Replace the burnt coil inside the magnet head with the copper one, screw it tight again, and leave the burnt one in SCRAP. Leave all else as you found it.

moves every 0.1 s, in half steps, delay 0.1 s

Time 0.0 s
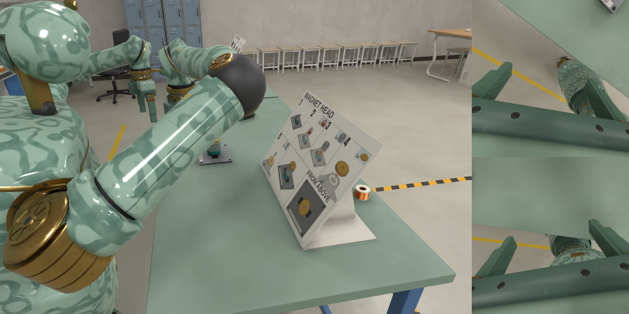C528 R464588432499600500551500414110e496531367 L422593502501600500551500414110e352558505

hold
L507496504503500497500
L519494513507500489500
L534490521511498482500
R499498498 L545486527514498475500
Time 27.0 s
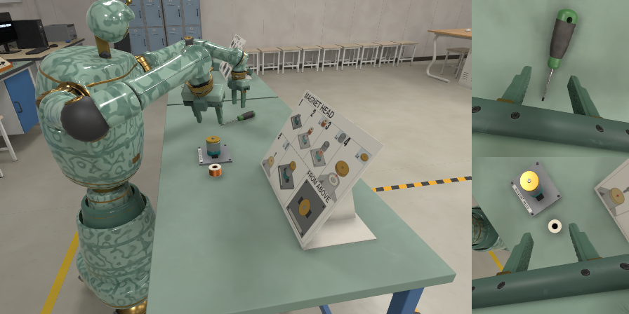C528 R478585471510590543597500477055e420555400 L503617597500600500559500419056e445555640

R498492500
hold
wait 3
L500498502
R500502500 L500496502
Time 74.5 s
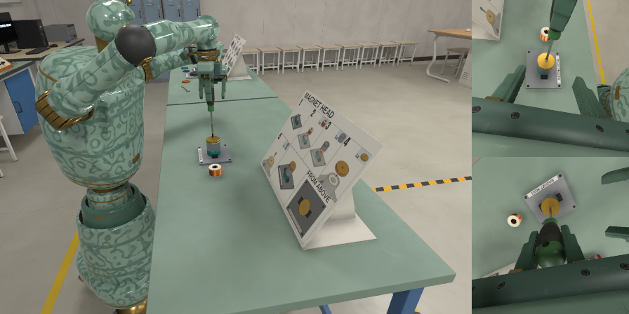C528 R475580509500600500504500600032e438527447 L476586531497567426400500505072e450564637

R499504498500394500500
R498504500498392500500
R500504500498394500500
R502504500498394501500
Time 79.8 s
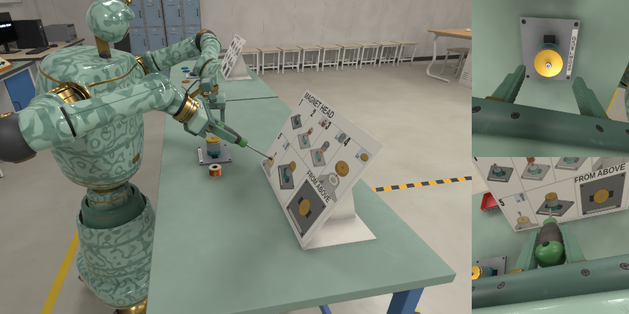C528 R495582434576561522520509403032e391558385 L475609509500600500400500504072e470543580

L502554499
L500554500
L498548500
L498538501
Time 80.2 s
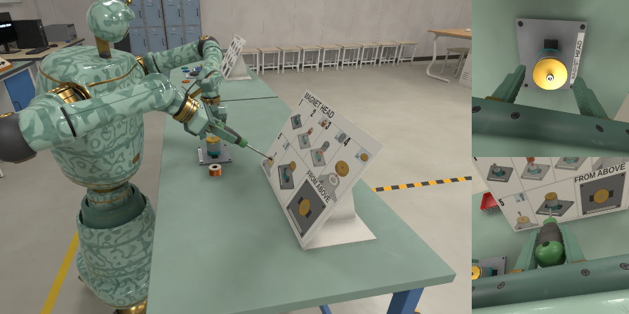C528 R495583434576561522520509403032e391558385 L476620508500600500400500504072e472549579

L498524501
L498512500e500502498
hold
hold
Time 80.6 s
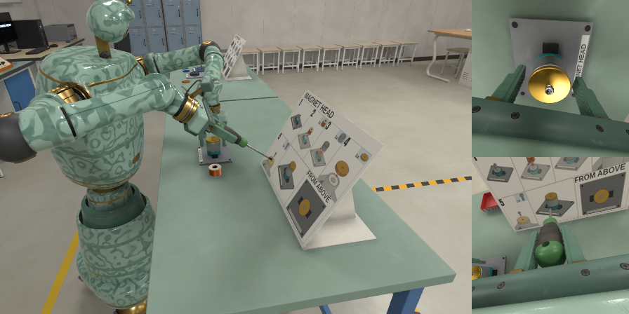C528 R495582434576561522520509403032e391558385 L476626508500600500400500504072e473553578

L500498502
L500498502500500500460
L500498500500500500460
L500498500500500500460
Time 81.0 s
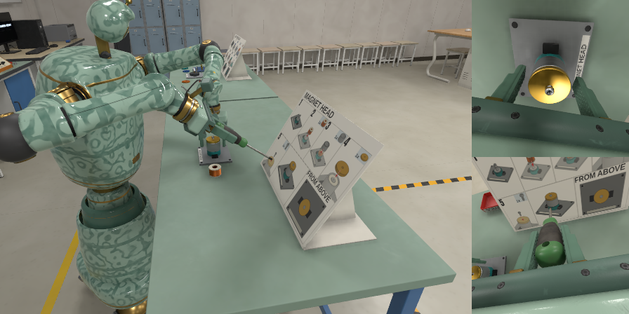C528 R495582434576561522520509403032e391558385 L476626508500600500400500504063e473553578

L498500500500500500490
L498500501500500500490
L498500501500500500490
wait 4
L498486500
L500470500
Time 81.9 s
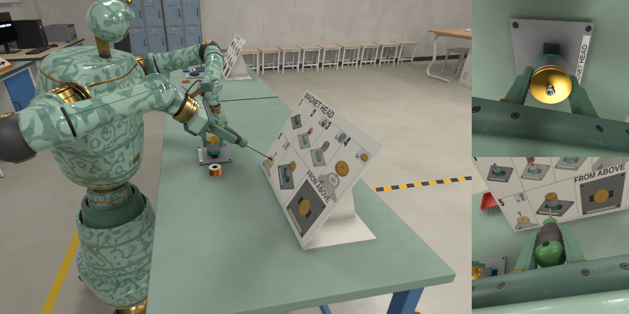C528 R495583434576561522520509403032e391558385 L476626508500600500400500504052e473553578

L500452500
L501444504
L509448523
L517464547
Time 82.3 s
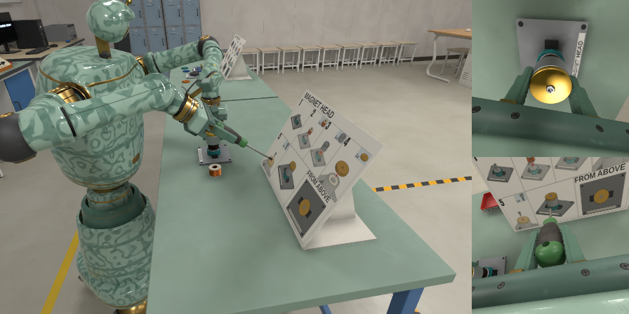C528 R495582434576561522520509403032e391558385 L476618509500600500400500504052e472547579

L524484572
L530498590
L534504599
L532510596
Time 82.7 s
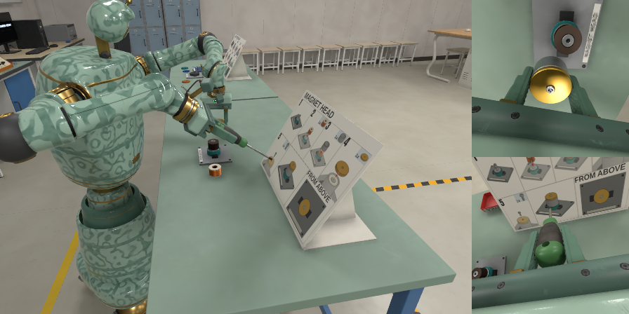C528 R495583434576561522520509403032e391558385 L481614523500600500400500504052e470546594

L524528578
L517546556
L507560529
L502564511500500500500
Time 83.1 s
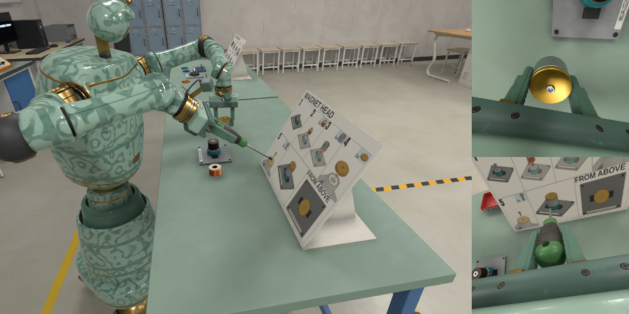C528 R495582434576561522520509403032e391558385 L487620540500600500400500504052e467553609

L500552502
L498534500
L498518500
L498510500500500500520
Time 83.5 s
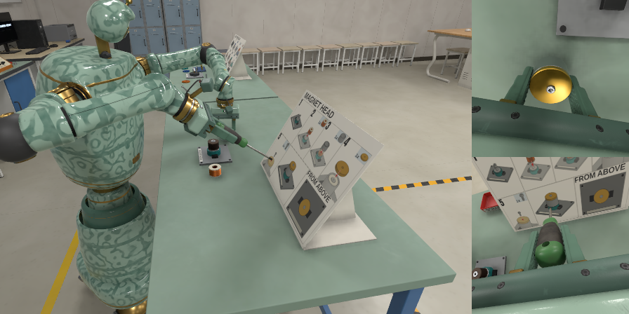C528 R495582434576561522520509403032e391558385 L488632541500600500400500504052e468560609

hold
hold
hold
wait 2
L498478500
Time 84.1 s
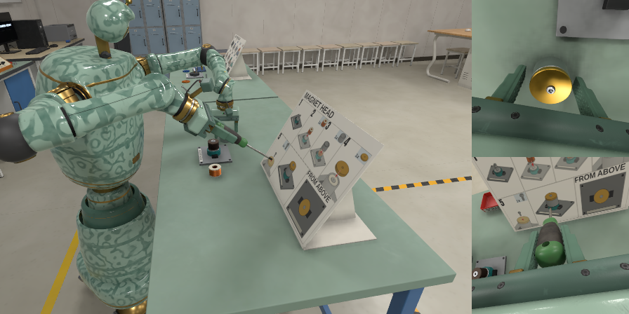C528 R495583434576561522520509403032e391558385 L488633541500600500400500504072e469561609

L500454500
L500434500
L497422497498500500500
L489426479489500502500
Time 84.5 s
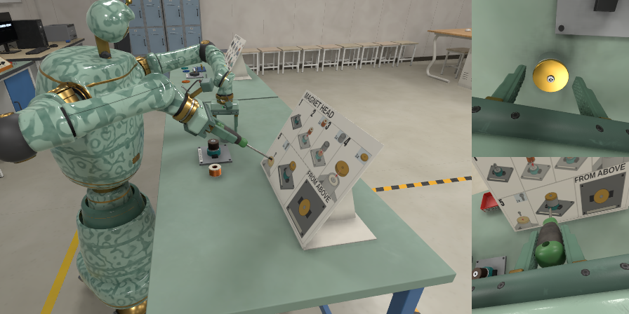C528 R495582434576561522520509403032e391558385 L488625541500600500400500504072e468556610

L479438458477500503495
L472462438467500502500e495500511
L466482422458500502497e500516510
L464492421456500502500e502530509
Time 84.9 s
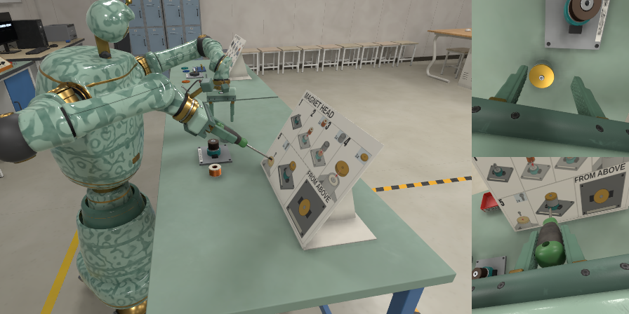C528 R495582434576561522520509403032e391558385 L484611533499599484400500504067e466551611

L466492428461500501500e504538509
L474494446469500501500e503530505
L482498463477500501500e501520504
L490498481487500501500e501514504
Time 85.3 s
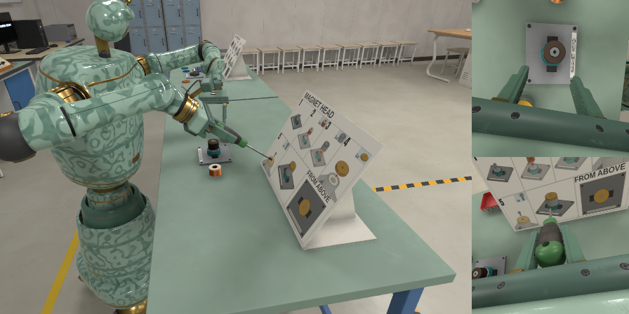C528 R495583434576561522520509403032e391558385 L477610517498591458400500504064e467557612

hold
hold
hold
L500518492
